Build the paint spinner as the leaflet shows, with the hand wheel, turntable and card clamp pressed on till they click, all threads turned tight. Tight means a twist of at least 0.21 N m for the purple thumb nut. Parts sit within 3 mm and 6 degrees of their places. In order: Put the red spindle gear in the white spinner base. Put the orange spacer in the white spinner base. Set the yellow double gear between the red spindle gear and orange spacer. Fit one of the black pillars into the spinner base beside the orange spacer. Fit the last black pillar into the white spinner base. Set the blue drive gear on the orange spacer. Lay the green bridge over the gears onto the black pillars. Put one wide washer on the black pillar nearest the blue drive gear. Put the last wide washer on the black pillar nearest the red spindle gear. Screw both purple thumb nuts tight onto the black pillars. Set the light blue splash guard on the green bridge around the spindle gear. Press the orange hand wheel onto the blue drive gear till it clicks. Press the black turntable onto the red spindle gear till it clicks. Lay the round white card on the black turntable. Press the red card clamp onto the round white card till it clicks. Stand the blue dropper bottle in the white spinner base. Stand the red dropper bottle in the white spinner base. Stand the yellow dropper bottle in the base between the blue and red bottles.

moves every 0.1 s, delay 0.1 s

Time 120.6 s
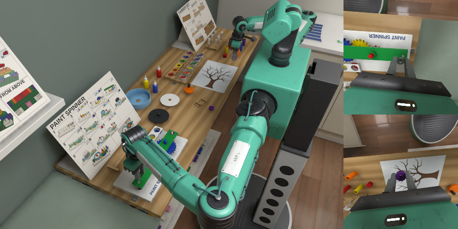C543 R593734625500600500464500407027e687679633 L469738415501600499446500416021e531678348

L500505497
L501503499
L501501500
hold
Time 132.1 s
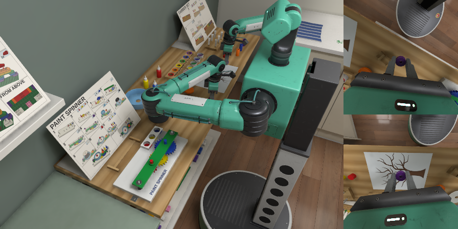C543 R577734612500600500476500403027e664679644 L550741539500600500489500401028e482693476

R463498462500490500500 L472486465499483500500
R466498460500490500500 L468494461499482500500
R469499458500490500500 L467498459500481500500
R472499456500490501500e435495499 L466500458500481500500
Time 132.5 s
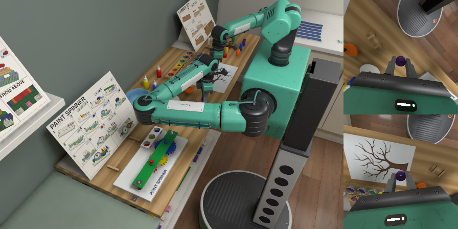C543 R560733595500600500491500400027e635681651 L538734525500600500513500401028e476689457

R474499454500490501500e435493494 L466500458499481500500
R475498454500490500500e434497489 L467500458499481500500
R476499454499491500500 L467499458500482500500
R476499453499491500500 L466499458500482501500
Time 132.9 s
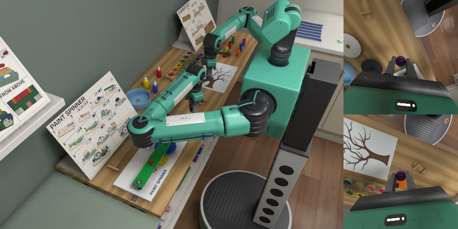C543 R548733575500600500507500400027e606680648 L523734506500600500542500409028e475689428

R476499453500490500500 L467499457499481501500e516494435
R477499454500490501500 L469500457499481500500e521493439
R477500454500490501500 L470499457500482500500
R476500453500490501500 L471499456500482501500
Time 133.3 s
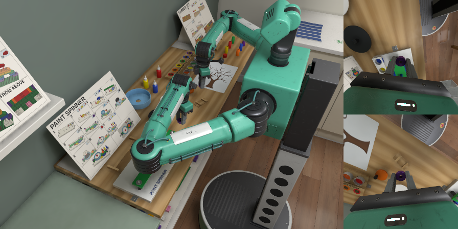C543 R537733554500600500521500402027e579680638 L508734487500600499566499425028e482687399

R476499454500490500500 L472500455500481501500
R476499454499491500500 L473499454500481500500
R477499454499491501500 L474499454499482500500
R477499455500490501500 L475499454499482500500
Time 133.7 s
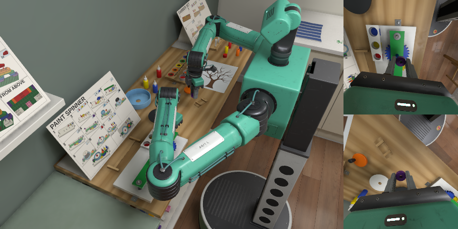C543 R526733533500600500536500407027e557681621 L495734466500600500585500447028e498685374

R476499455500490501500e467497457 L475499454500481500500
R477500455499490501500e471496457 L474499455500481501500
R477499455499490501500e475499456 L474498454499482501500
R476499455500490501500 L475498455499482500500
